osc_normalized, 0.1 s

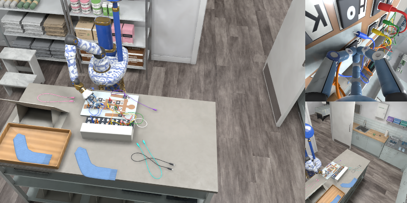R 485 54 44, 36 70 -61, 46 44 77, 1, tips 0 -7 147, 8 4 147, -8 4 147. Base. Camera 1869 645 1796, -64 -6 -76, -11 99 1

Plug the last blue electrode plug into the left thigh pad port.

[0.001, -0.002, 0.024, -0.004, 0.016, -0.012, 0.93, 0.000, -0.065, -0.003, 0.047, 0.026, -0.001, -0.054, 0.030, -0.004, 0.000, 0.000, 0.000]
